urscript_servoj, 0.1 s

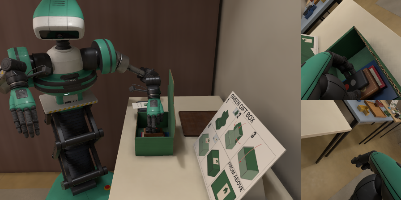R joints 50 53 -20 134 53 -105 46, 449 -217 215, 0 -1 -100, 100 0 0, 96, tips 15 -12 123, 21 106 124, 4 106 125, -13 107 122, -28 104 102. L joints 12 59 -4 124 60 -68 1, 465 264 66, 3 2 -100, -86 50 -2, 30, tips 16 -24 124, 24 -69 125, 7 -69 125, -10 -42 56, -22 -42 50. Torso joints 216. Base. Camera 1308 -236 626, -79 46 -39, 51 86 -1
servoj([0.8785, 0.9335, -0.3563, 2.3354, 0.9302, -1.8353, 0.8108]) # right
rq_move(0) # right
set_thumb([0.015, -0.012, 0.123]) # right
set_index([0.021, 0.106, 0.124]) # right
set_middle([0.004, 0.106, 0.125]) # right
set_ring([-0.013, 0.107, 0.122]) # right
set_little([-0.028, 0.104, 0.102]) # right
servoj([0.2029, 1.0275, -0.0647, 2.1636, 1.0521, -1.1934, 0.0190]) # left
rq_move(176) # left
set_thumb([0.016, -0.024, 0.124]) # left
set_index([0.024, -0.069, 0.125]) # left
set_middle([0.007, -0.069, 0.125]) # left
set_ring([-0.010, -0.042, 0.056]) # left
set_little([-0.022, -0.042, 0.050]) # left
set_torso([0.216])
set_base([0.000, 0.000, 0.0000])

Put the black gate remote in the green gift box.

servoj([0.2032, 1.0272, -0.0660, 2.1627, 1.0507, -1.1924, 0.0188]) # left
rq_move(213) # left
set_thumb([0.016, -0.033, 0.122]) # left
set_index([0.023, -0.064, 0.124]) # left
set_middle([0.006, -0.064, 0.124]) # left
set_ring([-0.010, -0.043, 0.056]) # left
set_little([-0.021, -0.042, 0.050]) # left
set_base([0.000, 0.000, -0.0001])
